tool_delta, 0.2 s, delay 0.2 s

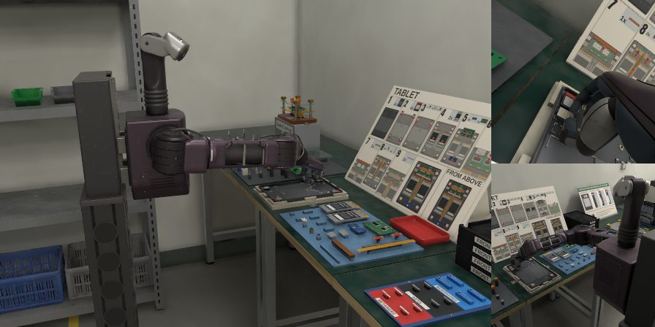R 225 549 1611, 6 98 19, 97 -11 23, 3, tips 15 28 90, 16 48 92, 5 38 54, -8 35 49, -18 34 44. Base. Camera 565, -1 28 96, 100 2 0

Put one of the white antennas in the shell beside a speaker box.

R499500503500500500498t501505498i500497498m500500500r500500500l500500500 B500500500
